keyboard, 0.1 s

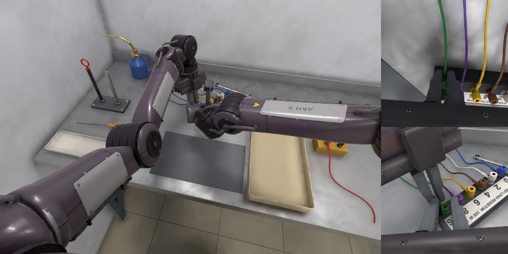R 33 500 511, -9 55 83, 99 0 11, 18. L 13 516 538, 16 97 -20, 77 0 64, 7. Camera 569, 0 77 64, 100 0 0

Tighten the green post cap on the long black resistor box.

L> z13
